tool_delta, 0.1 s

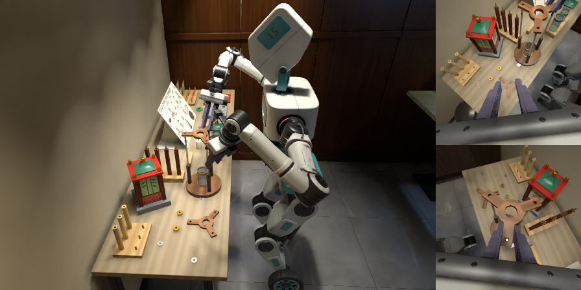R -74 733 1235, -27 87 -42, -84 0 55, 25. L -39 691 908, -33 87 37, 75 0 66, 34. Base. Camera 1060, -2 56 83, 100 3 0

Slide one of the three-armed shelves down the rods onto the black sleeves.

R496500507500500500484 B500500500
